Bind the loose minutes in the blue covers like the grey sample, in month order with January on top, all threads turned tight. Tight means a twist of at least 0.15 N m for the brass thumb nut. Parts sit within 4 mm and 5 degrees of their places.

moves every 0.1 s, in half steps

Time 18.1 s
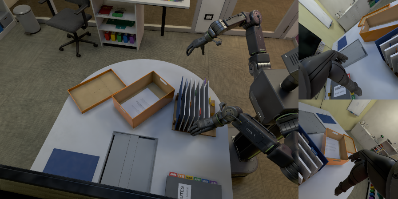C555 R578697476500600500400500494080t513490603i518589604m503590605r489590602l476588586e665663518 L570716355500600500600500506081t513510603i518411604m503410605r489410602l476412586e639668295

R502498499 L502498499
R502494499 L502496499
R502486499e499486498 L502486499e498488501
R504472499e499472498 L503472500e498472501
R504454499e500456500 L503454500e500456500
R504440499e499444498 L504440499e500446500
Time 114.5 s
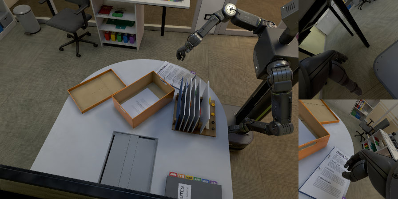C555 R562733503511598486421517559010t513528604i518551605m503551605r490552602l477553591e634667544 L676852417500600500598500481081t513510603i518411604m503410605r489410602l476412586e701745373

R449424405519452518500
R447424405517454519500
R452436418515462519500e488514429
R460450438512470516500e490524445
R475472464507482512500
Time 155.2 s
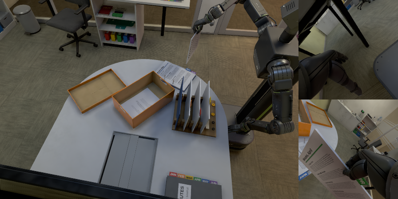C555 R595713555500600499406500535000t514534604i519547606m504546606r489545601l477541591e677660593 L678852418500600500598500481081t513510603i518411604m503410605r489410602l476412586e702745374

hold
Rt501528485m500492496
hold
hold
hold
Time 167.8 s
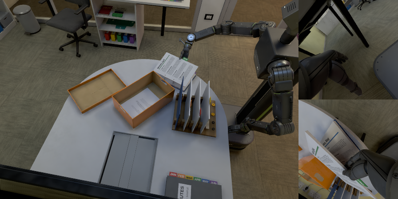C555 R569764536455493411497600493001t514532604i519546606m504546606r490545602l477541591e662719581 L678852417500600500598500481081t513510603i518411604m503410605r489410602l476412586e702745373

hold
R500502497512502493500t502517493i498491496m500497499r500498499
R498506494526504488500t501500500i500499500m500499500r500499500
R492516496538506481500t500499500i500501500m500501500r500501500l500501500
R486524495543508477500t500499500i501502500m500502500r500502500l500502500
R482528499544508476500t500499500i500502500m500503500r500503500l500503500
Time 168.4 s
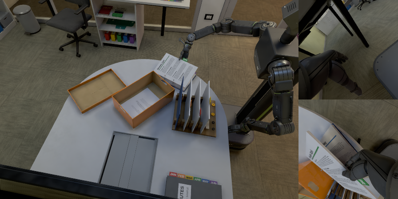C555 R569767536453510412506599509005t514530605i519548606m504548606r490546602l477542591e659714581 L678852417500600500598500481081t513510603i518411604m503410605r489410602l476412586e702745373

R477530500546508475500t500498500i500503500m500503500r500503500l499503500e446452466
R476528498546508475500t500492500i500508500m500508500r500508500l500515501
R474526500546510475500t499489499i499511499m500511499r500508500l502519500
R476524501545510473500t499491500i500509499m500508499r500509500l503517499
R477524503545510473500i499505499r500506500l502507499
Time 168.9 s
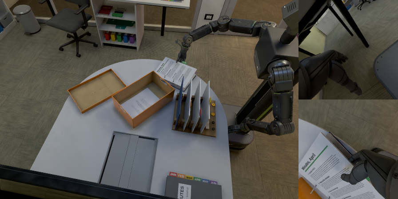C555 R564774536453543423523590536026t513520604i518559605m504559605r490557602l477562591e649706574 L678852417500600500598500481081t513510603i518411604m503410605r489410602l476412586e702745373

R479526506546508472500t500499500r500504500l500501500
R479526506546508472500i499500500r500502500
R488520507544506471500l500498501
R496510508540504474500i500499500r500499500l500497501
R509502515531502478500
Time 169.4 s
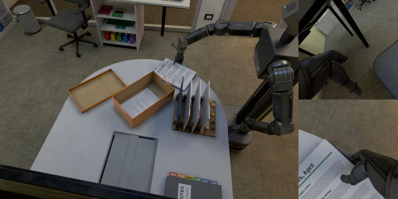C555 R561779538461571441540571559028t513519604i518560605m504559605r490561602l477564592e639704558 L678852417500600500598500481081t513510603i518411604m503410605r489410602l476412586e702745373

R517496522523500484500
R521490524l500498500
R517480519
R513460513498500501500
R509440508492500506500i500499500e513456546
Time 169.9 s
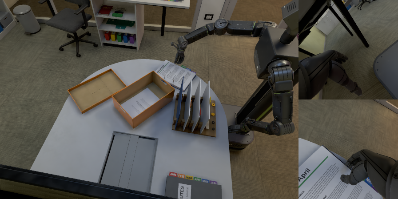C555 R563777542466579449544562565028t513519604i518560605m504560605r490560602l477561592e638702558 L678852417500600500598500481081t513510603i518411604m503410605r489410602l476412586e702745373

R506422505489500509500l500501500
R506414505485500509500
R504422505486500508500
R504438502488500507500
R501460502
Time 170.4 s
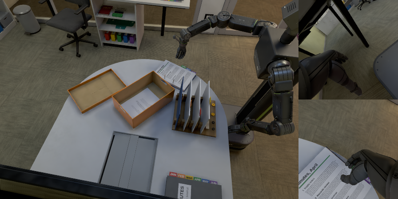C555 R564763543461572443541569560028t513519604i518559605m504560605r490560602l477562592e642693568 L678852417500600500598500481081t513510603i518411604m503410605r489410602l476412586e702745373

R503478500
hold
hold
hold
hold
R500496497506492501500t500504500i500496500m500496500r500495500l500496500
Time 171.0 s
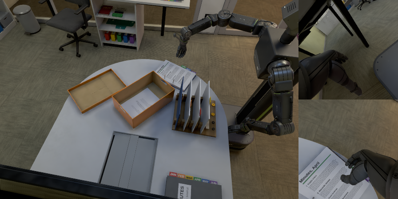C555 R564760543461571442540570559028t513519604i518559605m504560605r490560602l477562592e643692569 L678852417500600500598500481081t513510603i518411604m503410605r489410602l476412586e702745373

R498494494508482501500
R496492488516472501500t500504500i500496500m500496500r500495500l500495500
R494490482520462503500t500503500i500496500m500496500r500495500l500495500
R494486479524458502500t500503500i500496500m500496500l500495500
R494484476525454503500t500503500i500496500m500496500
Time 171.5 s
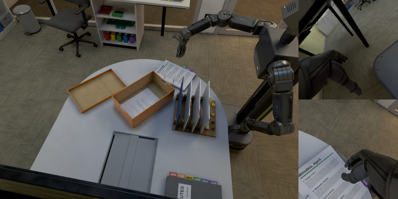C555 R563759541471576442528564571016t513524604i518553605m504553605r490552602l477555592e641690566 L678852417500600500598500481081t513510603i518411604m503410605r489410602l476412586e702745373

R496482475525454503500t500503500
R498480471522454503500t500503500m500499500e486476473
R500478467522454503500t501511497i500494498m500497499
R502478463522454503500t500501500i500499500m499500500
R502474460522452506500t500506498i500497499m500498499
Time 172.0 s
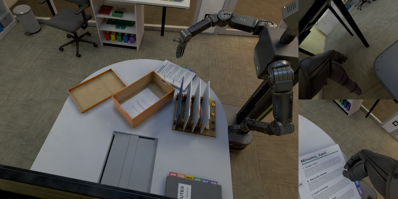C555 R563756535486585449502552585004t514532603i518548604m504550605r490551602l477553592e638686561 L678852417500600500598500481081t513510603i518411604m503410605r489410602l476412586e702745373

R505474458521452504500t499496502i500503501m500501501
R507470454521452504500
R509468450521452504500t499496501
R511466446521452504500
R512464443519452505500
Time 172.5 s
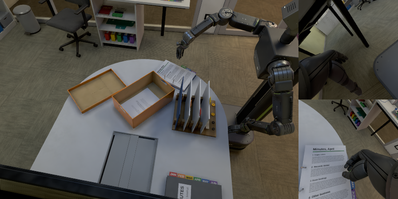C555 R564751527499591459472539588009t513528604i518550605m504551605r490551602l477553592e637681557 L678852417500600500598500481081t513510603i518411604m503410605r489410602l476412586e702745373

R515462441520452507500e496462478
R518458438520452507500
R521456433520452507500
R525452428519452505500
R527450424519452505500
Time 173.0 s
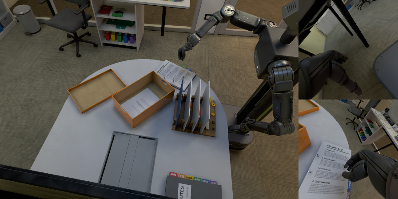C555 R567743515506596473444526578010t512528604i518550605m504551605r490551602l477553592e637674553 L678852417500600500598500481081t513510603i518411604m503410605r489410602l476412586e702745373

R532448420518452507500
R535444415519452508500e502454466
R540440411519452508500e503450462
R545438405517454509500e504448456
R550434401517454509500e509442453
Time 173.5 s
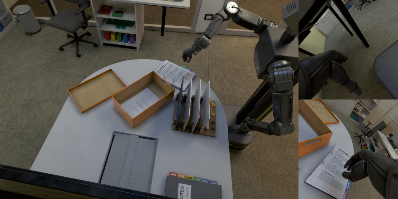C555 R574732498507599488420513559010t512528604i518550605m504551605r490551602l477553592e637665546 L678852417500600500598500481081t513510603i518411604m503410605r489410602l476412586e702745373

R559430399517454512500e517426444
R567430403517458512500e523424444
R569444426513468510500e525434460
R566462454509478508500
R548480481
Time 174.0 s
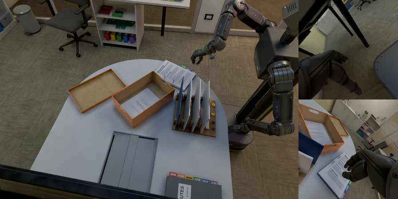C555 R585721482501600499407501537010t512528604i518550605m504551605r490551602l477553592e641652538 L678852417500600500598500481081t513510603i518411604m503410605r489410602l476412586e702745373

R528490494
hold
hold
hold
hold
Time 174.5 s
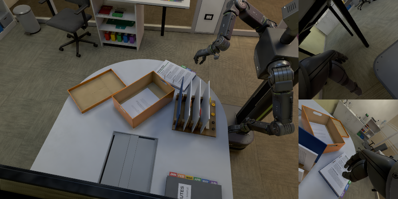C555 R589720481500600500406500535010t512528604i518550605m504551605r490551602l477553592e642650538 L678852417500600500598500481081t513510603i518411604m503410605r489410602l476412586e702745373

hold
hold
R502500503
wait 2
R502498503 B499504503
B495514511
B490528522
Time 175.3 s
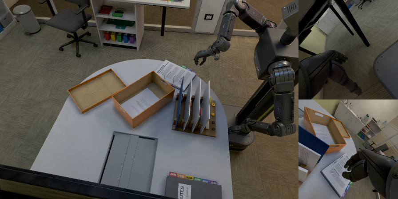C555 R589720477501600499406501533010t512528604i518550605m504551605r490551602l477553592e641650535 L679852413500600500599500483081t513510603i518411604m503410605r489410602l476412586e704745371

B485541531
B481550538
B480554541
B481551540
B484544534
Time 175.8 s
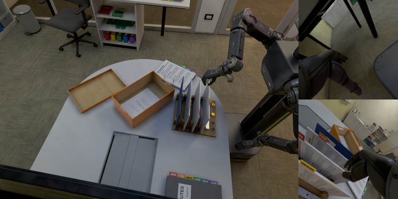C555 R596720430500600500402500520010t512528604i518550605m504551605r490551602l477553592e639650499 L693853381500600501600500497081t513510603i518411604m503410605r489410602l476412586e722745345

B488532525
B494517514
hold
hold
hold
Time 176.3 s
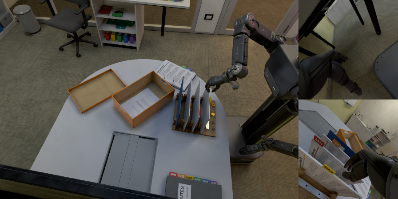C555 R598720422500600499401501517010t512528604i518550605m504551605r490551602l477553592e639650487 L697852375500600500600500500081t513510603i518411604m503410605r489410602l476412586e730745336

hold
hold
hold
hold
hold
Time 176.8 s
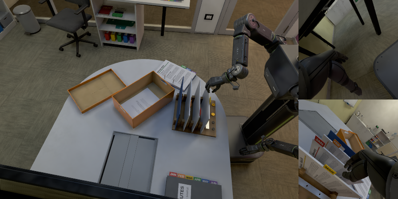C555 R598720421500600500401500517010t512528604i518550605m504551605r490551602l477553592e639650487 L697852375500600500600500500081t513510603i518411604m503410605r489410602l476412586e730745336

R508522501
R514546499501502502500
R516568498
R510578500
R507570502
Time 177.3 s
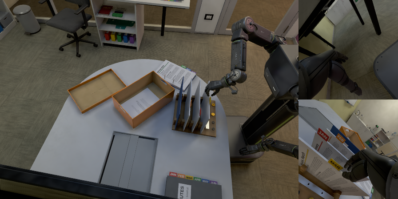C555 R599730420500600500402500518010t512528604i518550605m504551605r490551602l477553592e637654485 L697852375500600500600500500081t513510603i518411604m503410605r489410602l476412586e730745336

R504556502e489524486
R502540503
R504530502
R502518503
hold
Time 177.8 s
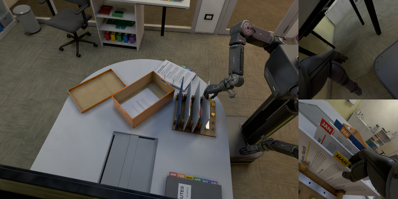C555 R600737420500600500402500518010t512528604i518550605m504551605r490551602l477553592e635658483 L697852375500600500600500500081t513510603i518411604m503410605r489410602l476412586e730745336

hold
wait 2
Rt500504500i500496500m500495500r500495500l500494500
hold
Rt500504500i500495500m500494500r500495500l500494500
Rt500499500i500495500m500499499r500495500l500495500
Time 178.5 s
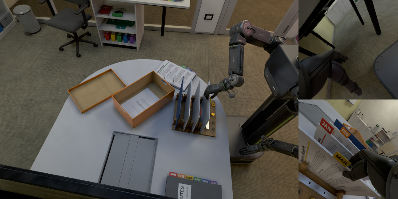C555 R600737420500600500402500518004t512530605i518547605m504547606r490547602l477547592e635658482 L697852375500600500600500500081t513510603i518411604m503410605r489410602l476412586e730745336

Rm500500499r500495500
Rt501513496i499495498m500496498r500499499l500496499
Rt503526489i499490495m500493497r500497498
Rt505533482i499486492m500491496r500496498l501498499
R501484502t505532483r500496498
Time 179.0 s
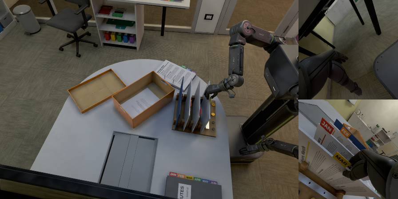C555 R600737420500600500402500517001t512532604i517544605m503545605r489545602l476544592e635658483 L697852375500600500600500500081t513510603i518411604m503410605r489410602l476412586e730745336

R501458502i500485493m501491496r501496498l502497499
R503424510l502497499
R507392522t505531483e527444538
R514386550l501498499e533438563
R519402587e540438588
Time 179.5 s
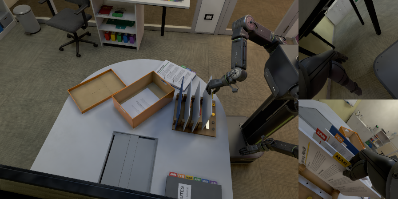C555 R600724423500600500402500517000t512532604i516544605m503545605r490545602l476544592e638651488 L697852375500600500600500500081t513510603i518411604m503410605r489410602l476412586e730745336

R524428616e552434604
R527452636e559444616
R528464645t503529484i501483491m501491495r500498499e562460626
R531470648t501528485i501480490e565480634
R531472648e569494639
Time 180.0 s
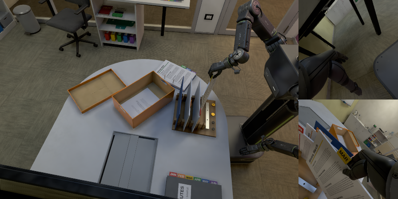C555 R604714447499600500402499518000t515534603i516548606m502544605r490541600l477542591e649641511 L697852375500600500600500500081t513510603i518411604m503410605r489410602l476412586e730745336

R531474648e578508640
R532474650t500527485e585520639
R532476650e595532636
R531474648e597554635
R530476646t499527485
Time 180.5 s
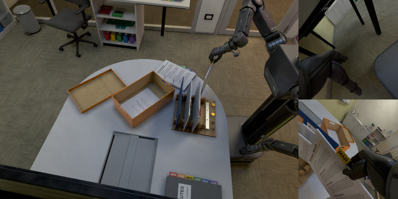C555 R609709476499600500402499518000t514534604i516547606m502544605r490542600l477542591e665645538 L697852375500600500600500500081t513510603i518411604m503410605r489410602l476412586e730745336

R526478632
R524482610
R519486577
R511492544t498527486m502491495r500499500
hold
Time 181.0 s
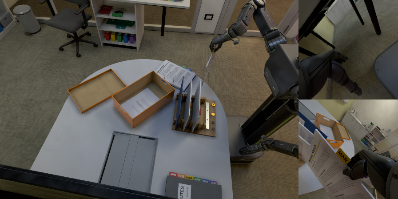C555 R613706496500600500402500518000t514534604i516547606m502544605r490542601l477542591e680658554 L697852375500600500600500500081t513510603i518411604m503410605r489410602l476412586e730745336

hold
hold
hold
hold
hold
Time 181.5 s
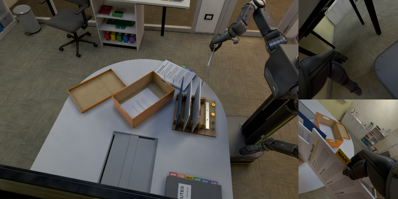C555 R613706496500600500402500518000t513533604i516547605m502544605r490542601l477542591e680658555 L697852375500600500600500500081t513510603i518411604m503410605r489410602l476412586e730745336

R503496498t498528485i500481491r501498499
R502496496
hold
hold
hold
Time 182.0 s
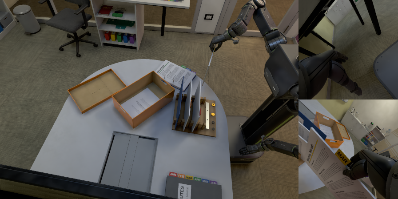C555 R613706496500600500402500518000t513533604i517546605m502544605r490542601l477542591e680658554 L697852375500600500600500500081t513510603i518411604m503410605r489410602l476412586e730745336

hold
B501496497
Rt497527485i499482491 B505486489
B510471478
B514457468
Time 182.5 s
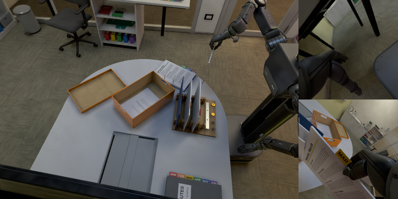C555 R614705503500600501402499521000t513533604i517546605m502544605r490543601l477542591e682658561 L694853380500600501600500497081t513510603i518411604m503410605r489410602l476412586e725745342

B516448461
B517445458
R503496500 B516447460
B514455466
B510468475
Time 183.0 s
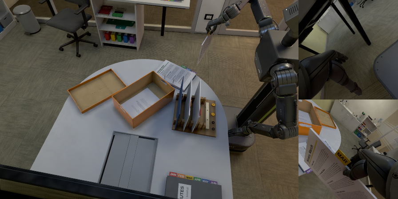C555 R616706547500600500406500534000t512533604i517546605m502544605r490542601l477542591e692658592 L679852413500600500599500484081t513510603i518411604m503410605r489410602l476412586e705745369

B505484487
hold
hold
hold
hold
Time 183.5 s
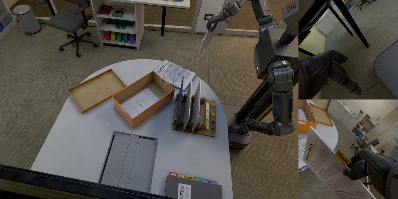C555 R618705551500600501407500536000t512533604i517546605m502544605r490543601l477542591e694658597 L677853417500600501598500481081t513510603i518411604m503410605r489410602l476412586e702745373

hold
hold
hold
Rt496527486m502490495r500497498
hold
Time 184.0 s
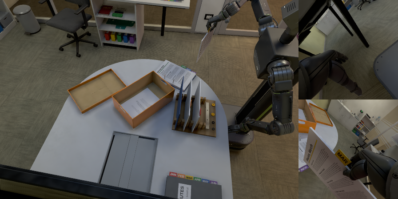C555 R618706552500600500407500536000t512533604i517546605m502544605r490542601l477542591e694658597 L677852417500600500598500481081t513510603i518411604m503410605r489410602l476412586e702745373

hold
R477510500494500492500
R453524498488500484500
R427540493480502475500
R414548490474508472500
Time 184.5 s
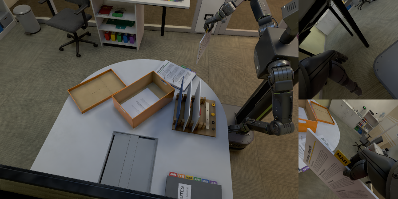C555 R612709552507600495407508536000t512532604i517546605m503544605r490543601l477542591e689657595 L677852417500600500598500481081t513510603i518411604m503410605r489410602l476412586e702745373

R418548485468514472500
R428544482465522474500
R444540480463528478500e435508475
R457534477464532483500t498528485i500484493
R467530477463534485500
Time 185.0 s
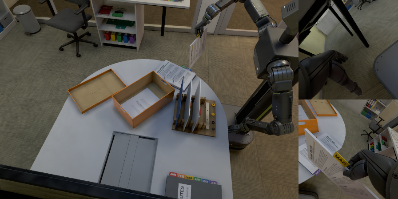C555 R599718548522593472416533544000t511532604i516545605m503544605r490542601l477542591e674657590 L677852417500600500598500481081t513510603i518411604m503410605r489410602l476412586e702745373

R474528477465536487500
R480526477466538488500i502482491r500499499e476534501
R484524477467538490500e482538506
R489522476465538491500
R492520476467540493500t498529485i499485493m501491495r500499500
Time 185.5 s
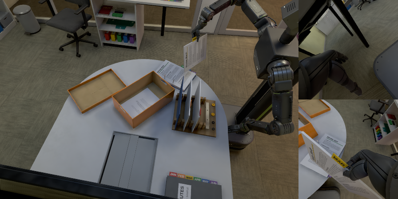C555 R595723543519582446432550553000t511531604i518544605m503544605r490543600l477542591e669663590 L677852417500600500598500481081t513510603i518411604m503410605r489410602l476412586e702745373

R496520475465540494500i499488494
R496518475465540494500t499530484i498490495
R499518476465540494500t500531484i496492496
R499518476466540496500
R502520476466540496500t501530485i498488495
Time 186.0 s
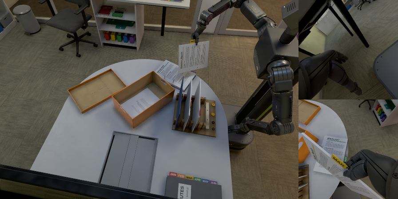C555 R593727537505567426449565556001t510531604i518545605m503544605r489543601l477542591e669668591 L677852417500600500598500481081t513510603i518411604m503410605r489410602l476412586e702745374

R502520476468540497500i499486494
R502518476466540498500e510516510
R500518477466540498500e509514508
R501518479465540497500i497488495
R501520479463540498500
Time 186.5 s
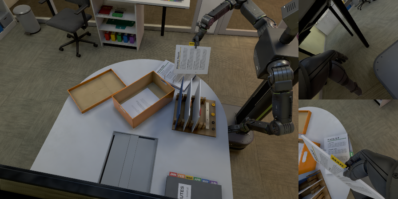C555 R592730532484550415465578552001t510531604i519545605m503544605r489543601l477542591e671671593 L677852417500600500598500481081t513510603i518411604m503410605r489410602l476412586e702745373

R501520479463538498500
R500522480463538501500t502530485i499485493
R497522482463536501500e509536511
R493524485461536502500e510542513
R490526487460534503500t503530485i498487494e505542509
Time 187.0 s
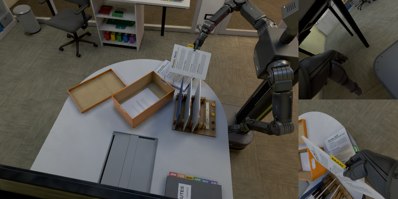C555 R590734528462529412478589539001t510531605i520544605m503545605r489543601l477542591e673676595 L677852417500600500598500481081t513510603i518411604m503410605r489410602l476412586e702745373

R485528491458532505500e503538508
R480530497456530506500i496489495
R472534504456528506500
R460540511453524508500
R448546518452518509500t503530484i498486493
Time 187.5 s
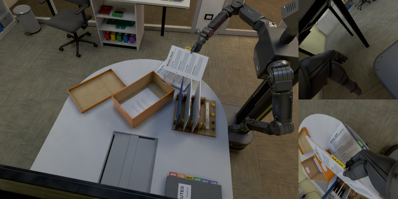C555 R585740528444503417481597517001t511531605i517546605m503545605r489543600l477542591e672685596 L677852417500600500598500481081t513510603i518411604m503410605r489410602l476412586e702745373

R442558527454512513500
R444570533458508515500t504530484i501484492
R463576531470506513500
R482572522480504510500
R496550511
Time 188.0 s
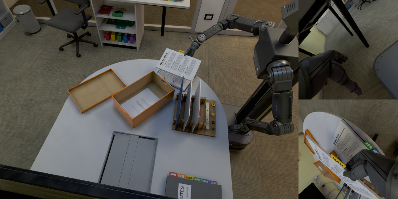C555 R575752533441480422475597495001t510531604i516545605m503545605r489543600l477542591e674714592 L677852417500600500598500481081t513510603i518411604m503410605r489410602l476412586e702745373

hold
hold
hold
hold
hold
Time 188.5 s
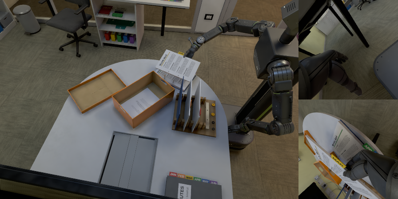C555 R575755533440478423474596493001t511531604i516545605m503545605r489543601l477542591e675718591 L677852417500600500598500481081t513510603i518411604m503410605r489410602l476412586e702745373

hold
hold
Rt505530485i501485494
R500496497497500502500
hold
